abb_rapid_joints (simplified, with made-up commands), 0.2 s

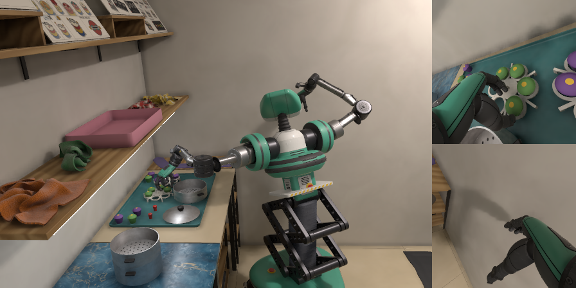R joints 46 110 19 117 111 -87 32, 419 -325 344, 1 0 -100, 100 0 1, 96, tips 15 -12 123, 21 106 124, 4 106 125, -13 107 122, -28 104 102. L joints 99 107 -83 111 55 -90 96, 388 619 51, 0 0 -100, 2 -100 0, 50, tips 15 -14 124, 24 -79 125, 6 -79 125, -10 -40 59, -22 -41 53. Torso joints 105. Base. Camera -1439 1052 885, 88 -36 -31, -41 -91 -8
T_ROB_R: MoveAbsJ [45.5,110.3,19.3,117.4,111.0,-87.4,32.3], v10, fine, tool0;
T_ROB_R: g_MoveTo 96.0;
T_ROB_R: Set_thumb [14.9,-12.0,123.1];
T_ROB_R: Set_index [21.1,105.6,124.2];
T_ROB_R: Set_middle [3.9,106.3,125.3];
T_ROB_R: Set_ring [-12.5,106.7,121.6];
T_ROB_R: Set_little [-28.2,104.4,102.2];
T_ROB_L: MoveAbsJ [99.5,107.2,-83.4,111.3,54.8,-90.5,96.1], v10, fine, tool0;
T_ROB_L: g_MoveTo 50.1;
T_ROB_L: Set_thumb [14.9,-13.7,124.4];
T_ROB_L: Set_index [23.8,-78.5,125.5];
T_ROB_L: Set_middle [6.2,-79.0,125.4];
T_ROB_L: Set_ring [-9.7,-40.1,59.1];
T_ROB_L: Set_little [-22.0,-40.8,52.8];
Set_torso [105.2];
Set_base [0.0,0.0,0.0];

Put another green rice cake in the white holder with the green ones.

T_ROB_L: MoveAbsJ [100.0,112.6,-80.9,109.6,56.4,-88.6,88.7], v300, fine, tool0;
T_ROB_L: g_MoveTo 50.6;
T_ROB_L: Set_thumb [14.9,-14.7,124.4];
T_ROB_L: Set_index [23.8,-79.6,125.5];
T_ROB_L: Set_middle [6.1,-78.8,125.3];
T_ROB_L: Set_ring [-9.7,-40.1,62.1];
T_ROB_L: Set_little [-21.0,-39.8,57.8];
Set_base [0.1,-0.1,0.0];
